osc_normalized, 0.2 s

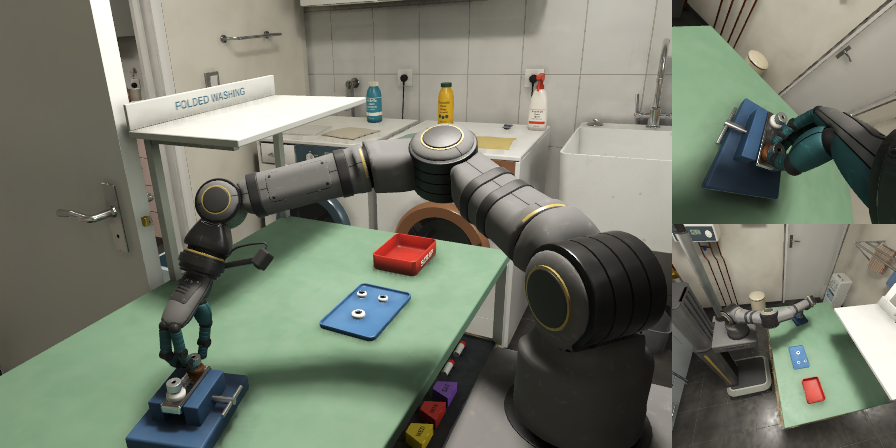R 536 102 83, 1 -3 -100, 9 100 -2, 11, tips 15 26 104, 21 49 106, 5 50 105. Base. Camera 35 534 512, 48 -80 -36, -87 -49 -6

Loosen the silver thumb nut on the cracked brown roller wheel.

[0.001, 0.002, 0.001, 0.014, -0.001, 0.455, 1.00, -0.001, -0.026, 0.012, 0.000, 0.009, 0.004, 0.000, 0.017, 0.011, 0.000, 0.000, 0.000]
